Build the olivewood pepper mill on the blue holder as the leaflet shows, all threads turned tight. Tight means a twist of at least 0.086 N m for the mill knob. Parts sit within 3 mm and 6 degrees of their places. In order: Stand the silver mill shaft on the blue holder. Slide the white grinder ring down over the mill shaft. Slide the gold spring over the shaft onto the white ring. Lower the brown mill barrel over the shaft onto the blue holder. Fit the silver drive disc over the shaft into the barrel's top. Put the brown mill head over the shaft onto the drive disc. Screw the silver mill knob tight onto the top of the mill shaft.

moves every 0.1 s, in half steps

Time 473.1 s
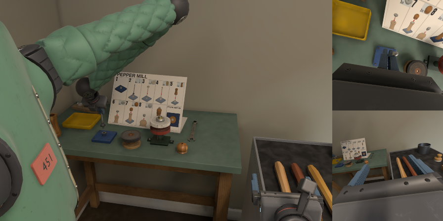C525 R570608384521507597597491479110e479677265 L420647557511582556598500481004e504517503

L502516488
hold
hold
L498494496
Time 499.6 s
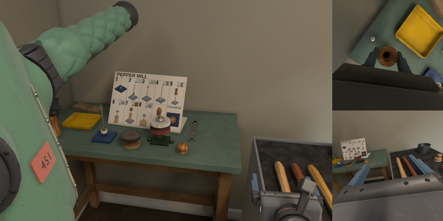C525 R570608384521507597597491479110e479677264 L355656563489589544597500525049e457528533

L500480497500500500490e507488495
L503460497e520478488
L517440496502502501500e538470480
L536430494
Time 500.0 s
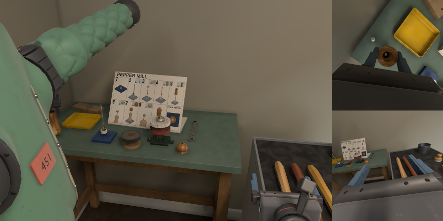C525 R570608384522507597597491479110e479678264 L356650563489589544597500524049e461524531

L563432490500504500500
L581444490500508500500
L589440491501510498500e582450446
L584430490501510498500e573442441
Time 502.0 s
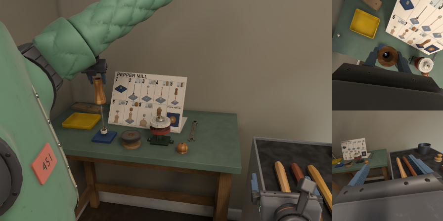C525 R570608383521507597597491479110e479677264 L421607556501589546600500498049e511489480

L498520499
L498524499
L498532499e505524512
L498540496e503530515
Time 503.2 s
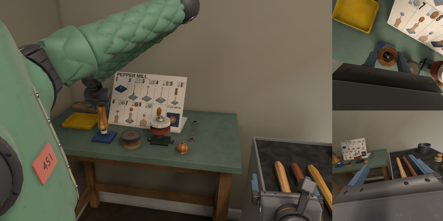C525 R570608384521507597597491479110e479677264 L421642556501589546600500498049e512517495

L498542496e504540508
L498530499e503528505
L500520497
L498514496
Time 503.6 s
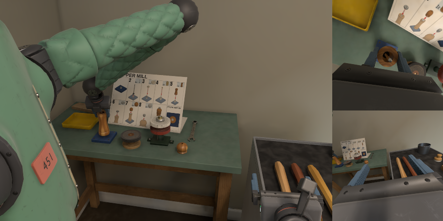C525 R570608384521507597597491479110e479677264 L421650556501589546600500498049e512524497

L498506496
hold
hold
L497496497500500500521
hold
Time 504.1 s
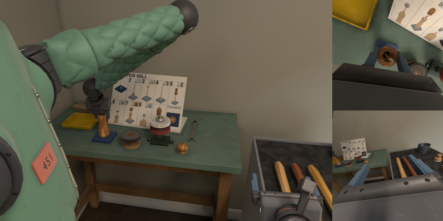C525 R570608384521507597597491479110e479677264 L421651556501589546600500498049e512525498

hold
hold
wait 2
L498494499
L498480499
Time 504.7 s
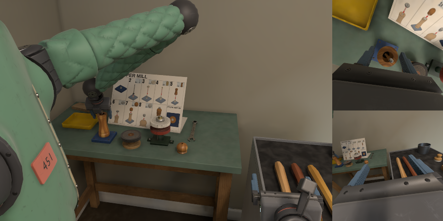C525 R570608384521507597597491479110e479677264 L421651556501589546600500498070e512525498

L498460499e503468487
L497434503e500446482
L494418510e497436479
L487432528e493450489
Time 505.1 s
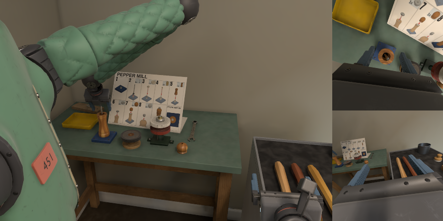C525 R570608384521507597597492479110e479677264 L420639557501589546600500498070e511514495

L480454549500496500496e481468507
L475488573501492498500e471494528
L471518588503488500493e461516543
L465534596502488501500e458530551
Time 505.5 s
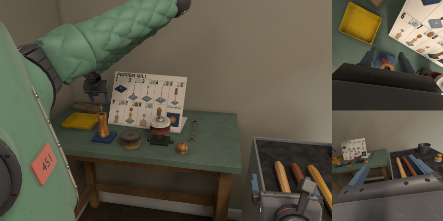C525 R570608383521507597597491479110e479677265 L416635569500589546600499502063e504512501

L464538593502490501497e454536552
L462536593503490500500e450540554
L457532589503488500497e446538552
L451532590503484500500e441536552
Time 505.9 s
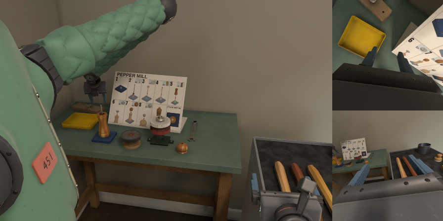C525 R570608384521507597597491479110e479677264 L407645593495589546599500511057e492519513

L449530590503480500500e436536551
L444528592503478500500e432536550
L443528590504480501495e425534549
L441528589504480501500
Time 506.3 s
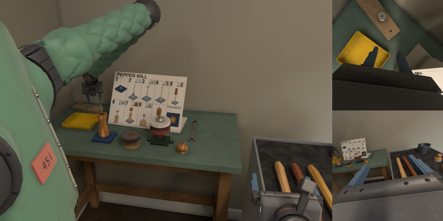C525 R570608384521507597597491479110e479677264 L395652614488588546597500526052e477525524

L443526588503480500497
L446524583503482500500
L450520578503484503500
L461516559502488501500
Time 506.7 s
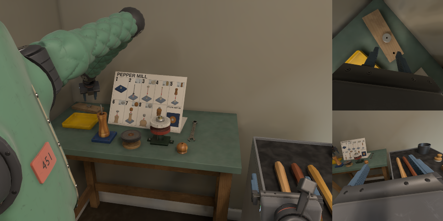C525 R570608384521507597597491479110e479677264 L384658632481587545592500539049e462535532

L474508538503490500500
L486502517
L495498503
hold
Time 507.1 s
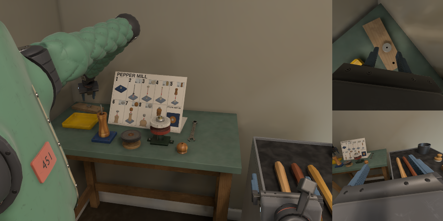C525 R570608384521507597597491479110e479677264 L380660638479587545590500543049e458539534

hold
L496508502500500500497
L492522509500500500495
L489536517
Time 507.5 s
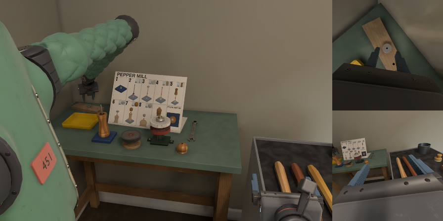C525 R570608383521507597597492479110e479677264 L380663639479587545590500543044e456542535

L488544521
L487538518
L490526512
L495508503
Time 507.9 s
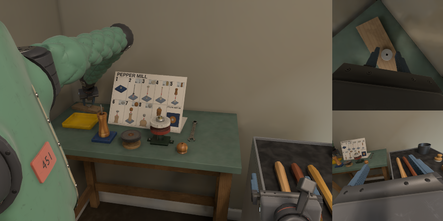C525 R570608384521507597597491479110e479677264 L378672644479587545590500543044e450550537

hold
L501494496
L500496497500500500483
hold
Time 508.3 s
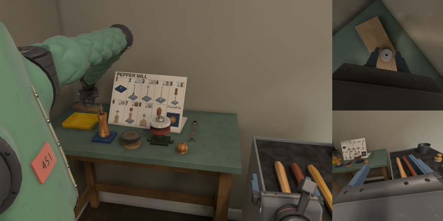C525 R570608383521507597597492479110e479677264 L378672644479587545590500543044e450550537

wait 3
L498496496500500500494
hold
hold
L498478496
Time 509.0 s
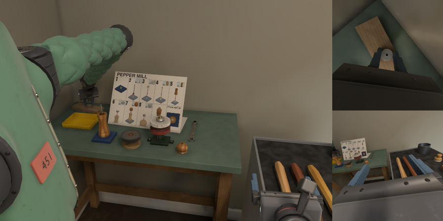C525 R570608384521507597597491479110e479677264 L378672644478587545590500543032e450550537

L501458493
L508440478501502498500
L515436457500506500500
L526444431500510500500
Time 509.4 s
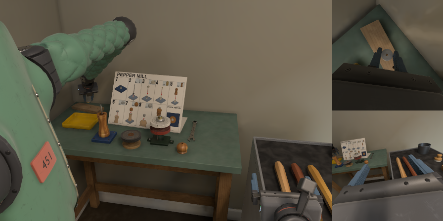C525 R570608384522507597597491479110e479677264 L379662640480587545591500541032e455541535

L539456413500514500500
L542462402500514500500
L541462401500514500500
L541458404499516502500
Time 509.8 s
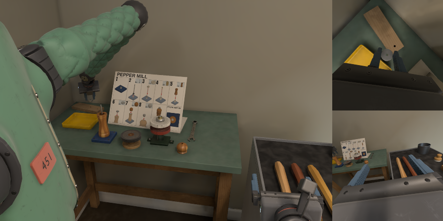C525 R570608383521507597597492479110e479677264 L388653621485586548595499532032e469526528

L543454405497518500500
L543450405498516499500e570462454
L543448408498516499500e565464453
L541446410500516500500e566466449
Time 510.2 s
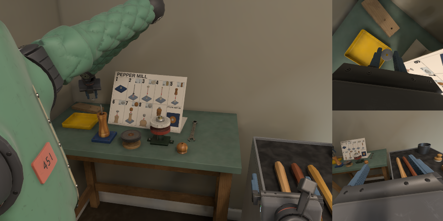C525 R570608384521507597597492479110e479677264 L398643601491587549598500520032e485518518

L543444408500516500500e565464444
L543444408497516500500e560464443
L541448410497516500500e559466442
L544452407500518500500e556468440
